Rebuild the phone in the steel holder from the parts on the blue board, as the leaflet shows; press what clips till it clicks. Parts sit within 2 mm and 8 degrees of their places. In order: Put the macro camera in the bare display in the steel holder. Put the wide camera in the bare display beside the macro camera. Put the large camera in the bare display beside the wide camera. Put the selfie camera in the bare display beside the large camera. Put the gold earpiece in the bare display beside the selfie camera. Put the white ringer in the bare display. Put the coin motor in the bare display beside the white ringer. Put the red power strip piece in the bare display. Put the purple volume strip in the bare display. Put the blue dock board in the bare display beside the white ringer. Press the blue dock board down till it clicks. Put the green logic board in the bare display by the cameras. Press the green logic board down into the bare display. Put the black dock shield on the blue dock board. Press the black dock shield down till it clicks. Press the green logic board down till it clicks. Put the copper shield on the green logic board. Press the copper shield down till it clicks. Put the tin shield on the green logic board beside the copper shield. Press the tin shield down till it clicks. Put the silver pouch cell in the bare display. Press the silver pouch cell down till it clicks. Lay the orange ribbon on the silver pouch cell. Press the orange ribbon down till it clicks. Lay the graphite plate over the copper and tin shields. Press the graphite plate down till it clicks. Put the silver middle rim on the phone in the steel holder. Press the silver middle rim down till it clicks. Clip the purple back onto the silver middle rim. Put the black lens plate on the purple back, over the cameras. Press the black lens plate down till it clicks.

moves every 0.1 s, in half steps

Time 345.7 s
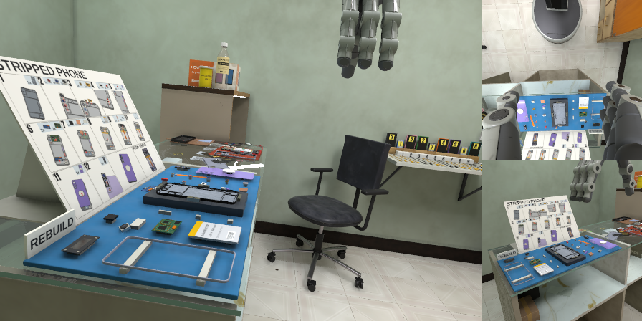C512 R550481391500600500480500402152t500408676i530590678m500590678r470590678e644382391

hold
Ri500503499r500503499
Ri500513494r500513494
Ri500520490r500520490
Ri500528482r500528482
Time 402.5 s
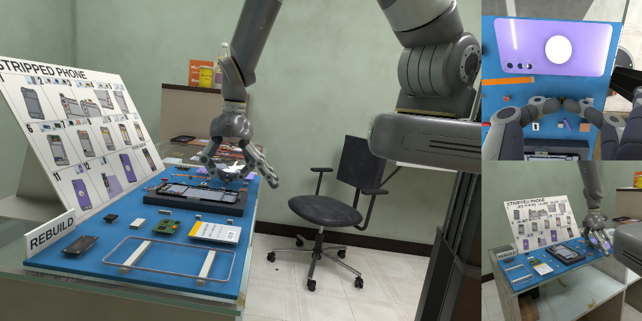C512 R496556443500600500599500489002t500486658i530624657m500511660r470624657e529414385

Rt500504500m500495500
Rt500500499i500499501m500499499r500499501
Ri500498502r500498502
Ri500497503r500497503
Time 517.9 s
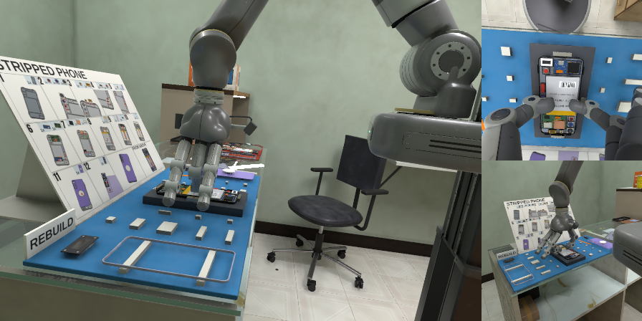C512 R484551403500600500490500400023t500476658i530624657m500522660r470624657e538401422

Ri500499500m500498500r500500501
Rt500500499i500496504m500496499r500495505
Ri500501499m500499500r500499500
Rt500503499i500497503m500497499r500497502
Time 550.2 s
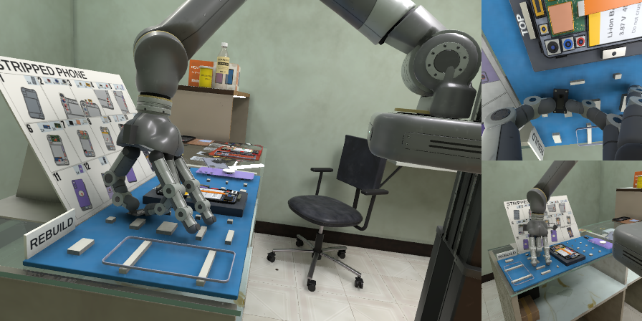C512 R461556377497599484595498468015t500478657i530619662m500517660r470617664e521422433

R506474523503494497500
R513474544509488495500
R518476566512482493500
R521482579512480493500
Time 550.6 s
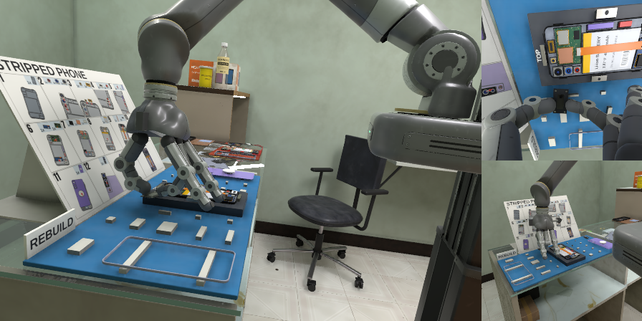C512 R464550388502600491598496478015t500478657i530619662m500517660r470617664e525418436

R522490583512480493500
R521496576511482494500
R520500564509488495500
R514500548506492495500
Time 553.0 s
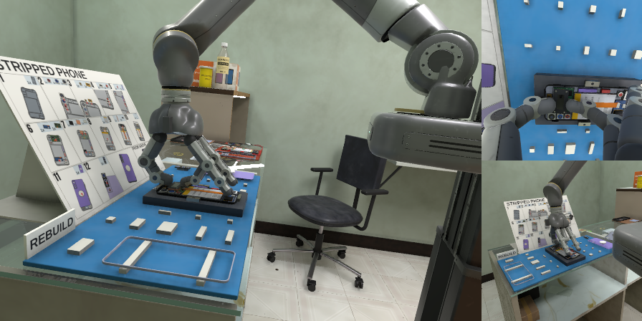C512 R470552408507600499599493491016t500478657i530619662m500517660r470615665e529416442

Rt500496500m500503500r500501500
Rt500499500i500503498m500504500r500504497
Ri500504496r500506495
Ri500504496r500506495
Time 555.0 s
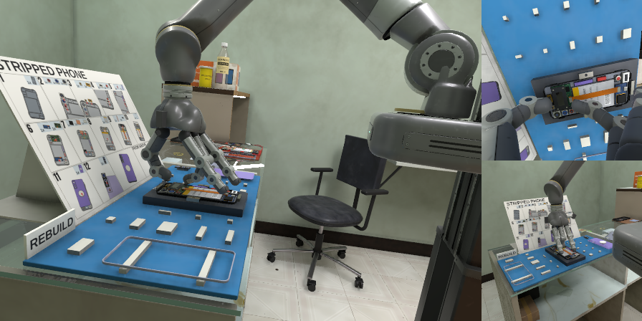C512 R470550408505600498594495465032t500472657i530624657m500527660r470622660e531413441

R502496499501592504500
R500500497503598503500m500495500
R499500498504598502500m500495500
R500500500504590502500t500501500m500495500
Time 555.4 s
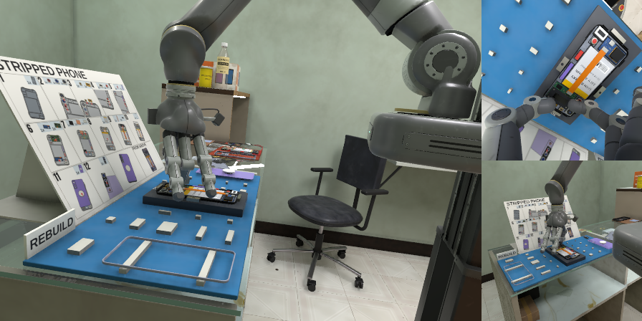C512 R469549408501600499538498408019t500478658i530625657m500520660r470621660e532409433

R500498500503578503500t500502500
R500500500501562502500t500499500i500499501r500503497
R498500501502546499500t500500499i500495504r500501499
R497500500502530499500t500499500i500499500m500499500r500504497
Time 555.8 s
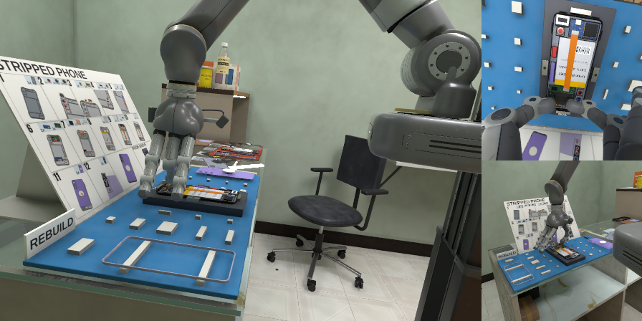C512 R469549408500600500495500400016t500478657i530622659m500517660r470620661e533407427

R500500497500516500500t500501500i500498502m500498500r500502498
R503500500501506502500t500502501i500504497m500500501r500505496
Rt500501500i500500501m500499500r500501499
R500500500500500500500t500502500i500501499m500501500r500502498
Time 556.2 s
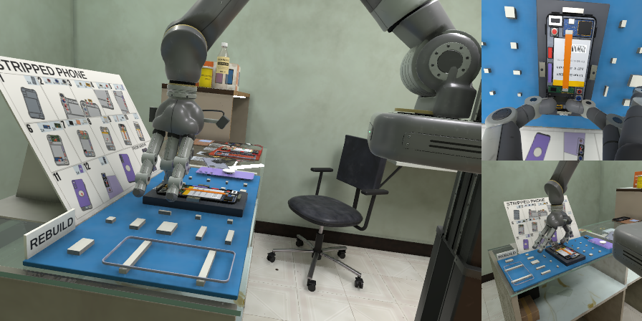C512 R469549408499600500490500400014t500479658i530624658m500517660r470623658e533406426

hold
hold
Ri500501499r500501499
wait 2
R498504501
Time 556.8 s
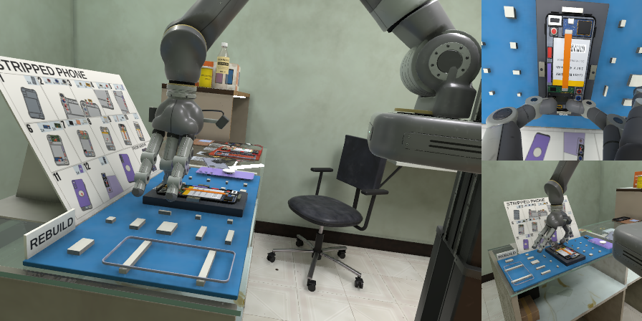C512 R469549408500600500490500400014t500480658i530624657m500517660r470625657e533406426

R500508503499500498500
R500510503
R498510501
R500512500
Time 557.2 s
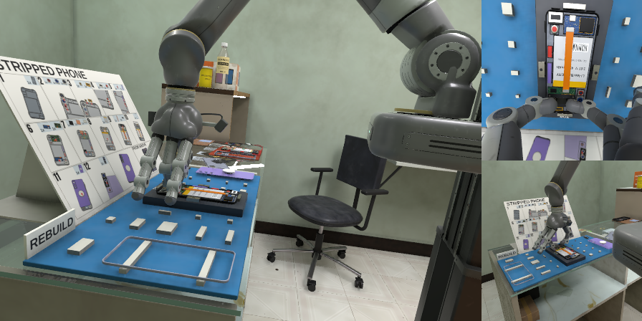C512 R469552408500600500490500400014t500480658i530624657m500517660r470625657e531408427

R500516500
R500522500
R502530499t500500501m500500501
R502536499t500500501i500499501m500499501r500498501
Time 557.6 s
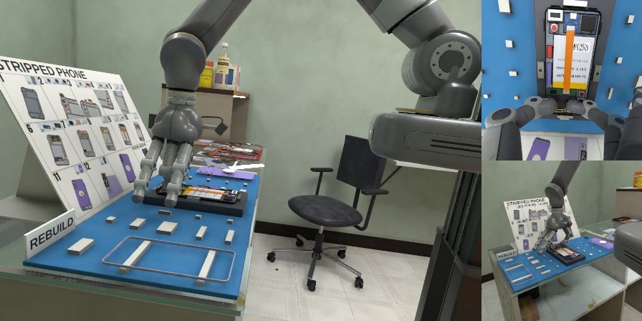C512 R469553408499600500490500400014t500480656i530624657m500518658r470625657e530409427

R500540500i500496504r500495504
R500542500i500494505r500495505
Ri500495504r500497503
R502540499r500495504
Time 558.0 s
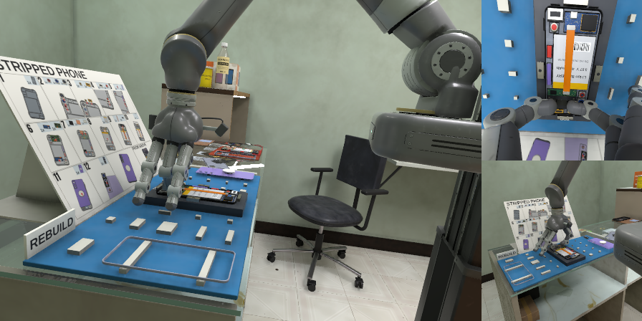C512 R469553408499600500490500400015t500480654i530619662m500519656r470620661e530409426

Ri500497502r500499501
hold
hold
R502526499t500500504m500499504
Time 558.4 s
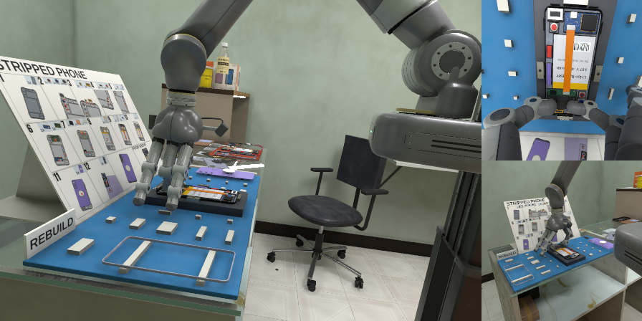C512 R469553408499600500490500400015t500480654i530616663m500518656r470619662e530409426

R502510499t500498504i500503498m500501504r500503497
R502498499t500496504i500507494m500504504r500504496
R500488500t500495503i500508494m500505503r500505496
R500484500t500495502m500506502r500503497
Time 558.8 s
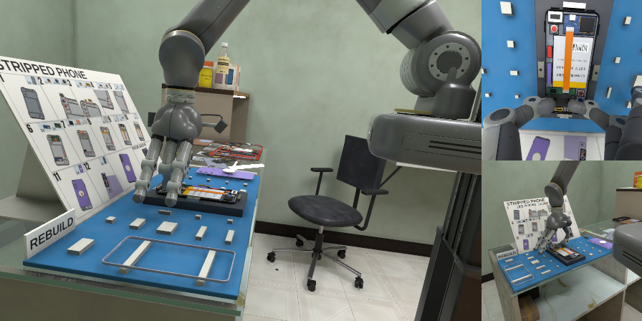C512 R469551408500600500490500400021t500477657i530623658m500521660r470621660e531408427

R500482500m500503501r500505496
R500480500r500503497
R502478499t500497500m500503500
R507478489t500489501m500511500
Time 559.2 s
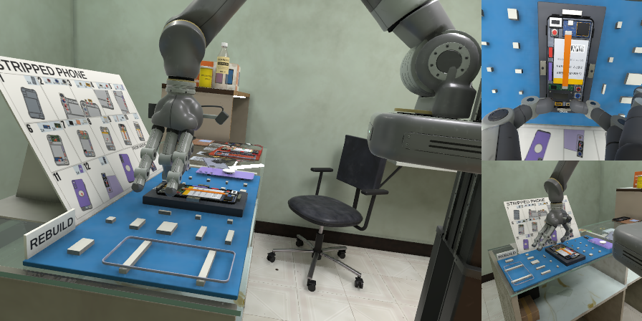C512 R469547407500600500490500400027t500474658i530625657m500524660r470624657e534406427

R508482475t500485507m500519512
R511490457t500478517m500521516
R517498442t500477517m500517514
R522500432m500513508
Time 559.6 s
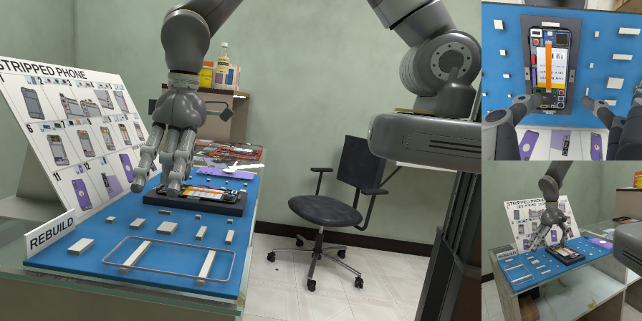C512 R472545397500600500490500400074t500451673i530625657m500548676r470625657e535403422

R522500430
R521500428500502500500
R521500428
R522500427
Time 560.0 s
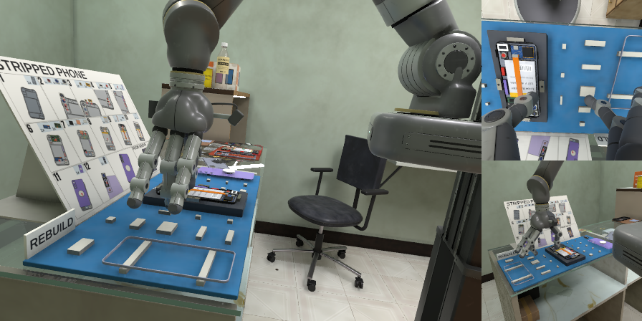C512 R477545381500600500489500401086t500444677i530625657m500554678r470625657e536403414

R524500428
R522502430
R521506428
R522508427
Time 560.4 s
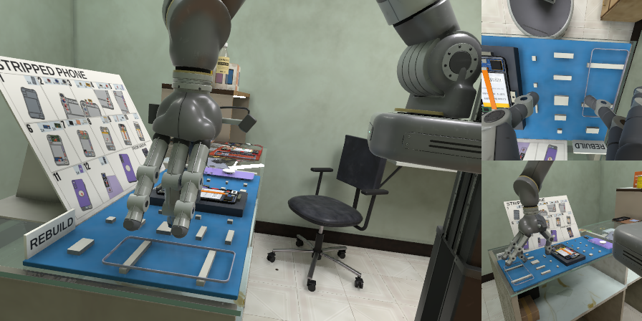C512 R482545367500600500489500401086t500445676i530625657m500554678r470625657e535403406

R522508430
R521506431
R520506434
R518508443
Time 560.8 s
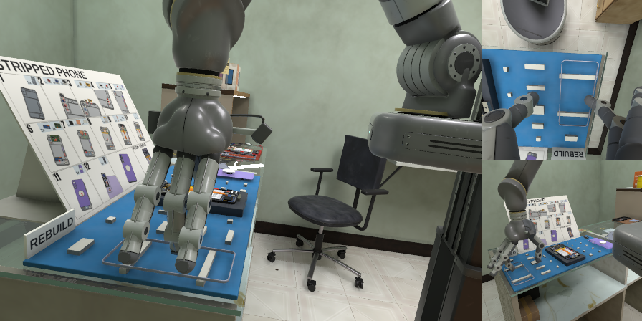C512 R487547350500600500489500401086t500445676i530625657m500554678r470625657e535405397

R516506453
R510502465
R506502476
R504502489
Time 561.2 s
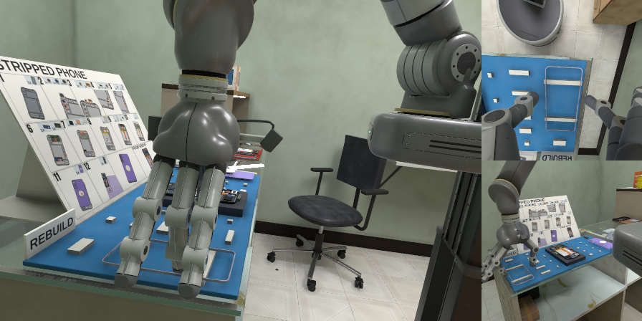C512 R489548343500600500489500401086t500445676i530625657m500554678r470625657e535406392

R502502496
hold
hold
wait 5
R500504500
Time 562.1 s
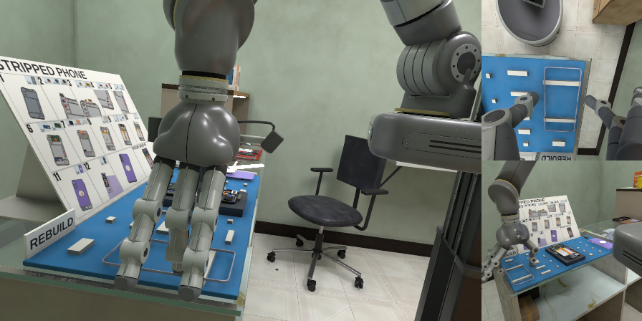C512 R489548343500600500489500401086t500445676i530625657m500554678r470625657e535406392

R500510500
R502516499
R502520499
R501518502
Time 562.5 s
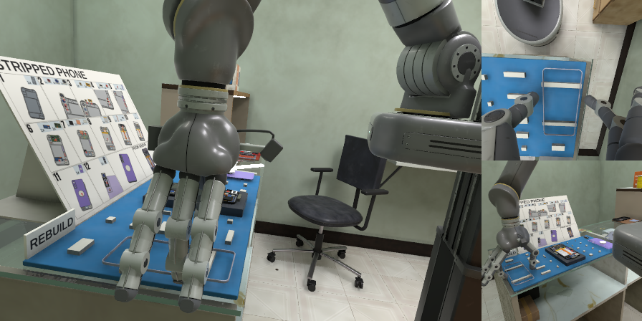C512 R489551342500600500489500401086t500445676i530625657m500554678r470625657e533408391

R501514502501502502500
R501508502
R500504500500500500500
hold
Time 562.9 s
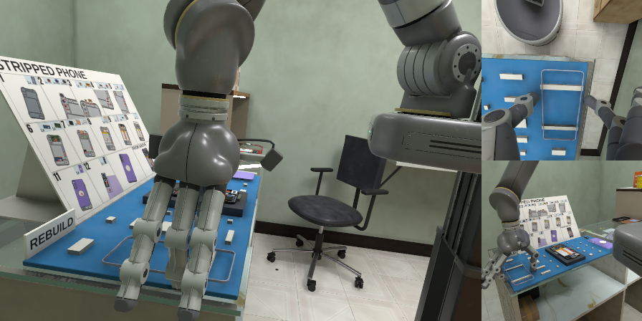C512 R489554342500600500489500401086t500445676i530625657m500554678r470625657e532409390

hold
Rt500504500m500496500
Rm500495500
Rt500505500m500495500
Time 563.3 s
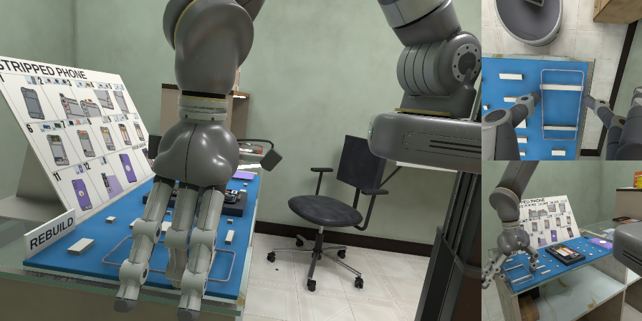C512 R489554342500600500489500401080t500447676i530625657m500550678r470625657e532409390

Rt500505500m500495500
Rt500505498m500495497
Rt500505496m500495496
Rt500502498m500499500
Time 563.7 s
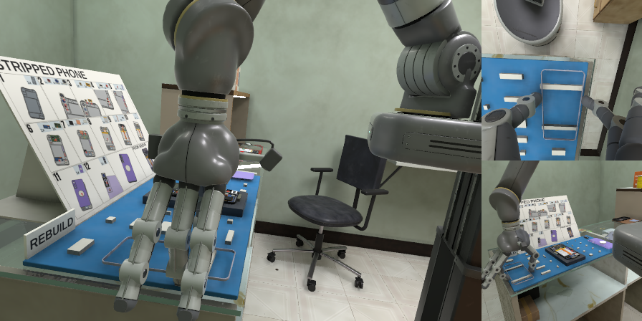C512 R489554342500600500489500401072t500451674i530625657m500547676r470625657e532409390

Rt500503501i500498502m500494502r500497503
Rt500503502i500494505m500493502r500493506
Rt500505500i500493506m500491498
Ri500493506r500492506
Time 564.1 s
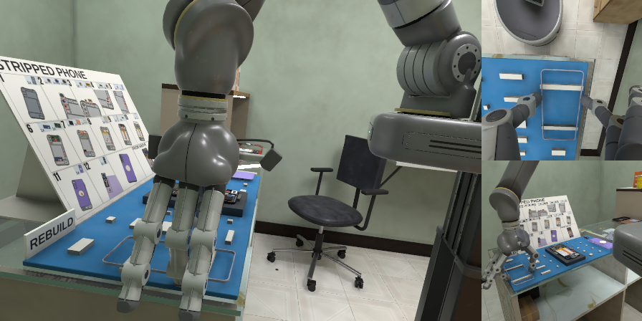C512 R489554342500600500489500401071t500451675i530619662m500545677r470619662e532409390

Ri500492506r500492506
Rm500494499r500492506
Ri500497502r500492505
R499494506i500496502r500494504
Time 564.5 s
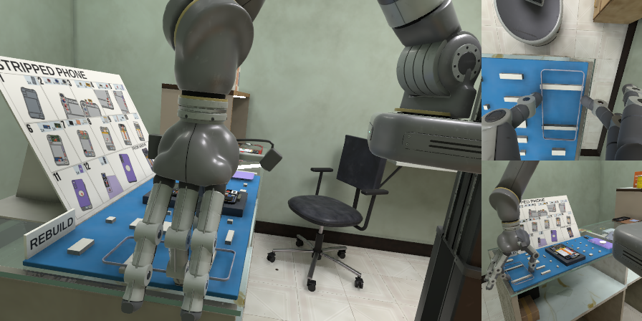C512 R489553343500600500489500401071t500451675i530613667m500546676r470609669e532409390

R500488516i500496503
R501480536i500495503r500497502e517480517
R502474556i500495503e520472530
R502472577i500498501
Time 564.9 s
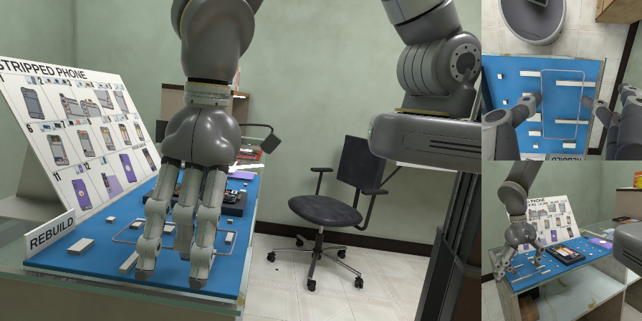C512 R489550350500600500489500401071t500452675i530608670m500546676r470606671e535405394

R501476592i500498501
R501484598
R501492598
R500498597
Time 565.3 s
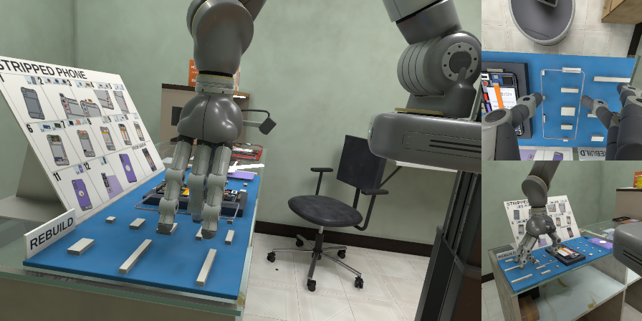C512 R489546371500600500489500401071t500452675i530606671m500546676r470606671e540399406

R500500597
R501498595
R502498590
R502500577
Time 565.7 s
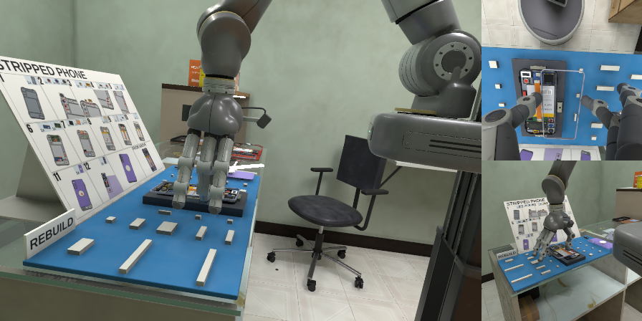C512 R490546394500600500489500401071t500452675i530606671m500546676r470606671e543397417

R501502564
R500504547
R500504531
R500504518
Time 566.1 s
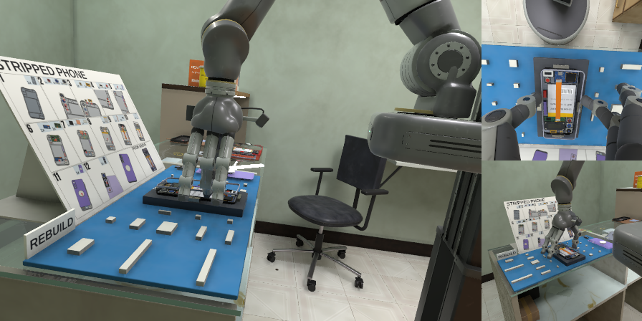C512 R490546403500600500489500401071t500452675i530606671m500546676r470606671e544397422

R499502508
hold
R500500500
hold
R500500500500498500500
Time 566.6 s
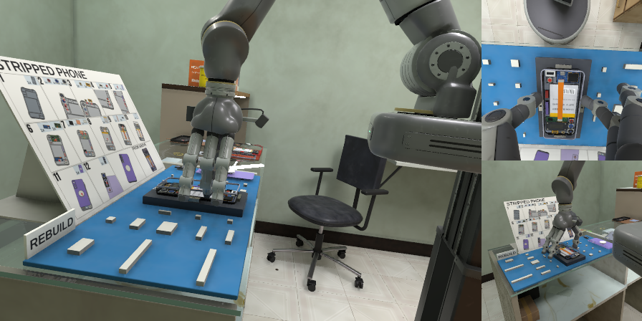C512 R490547404500600500489500401071t500452675i530606671m500546676r470606671e544397423

hold
hold
hold
R500504500
R500508500
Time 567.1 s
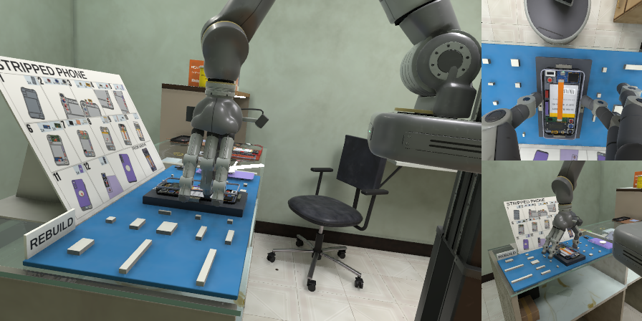C512 R489547404500600500490500401071t500452675i530606671m500546676r470606671e543397423

R500510500
R500510500500498500500
R500508500
R500506500t500504500m500495500
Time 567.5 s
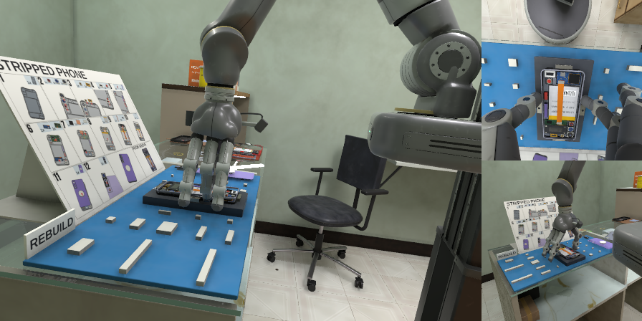C512 R489549404500600500491500400071t500452675i530606671m500546676r470606671e542398423

Rt500501500m500498500
Rt500499501m500501501
Rt500498501m500502502
Rt500497501m500504502
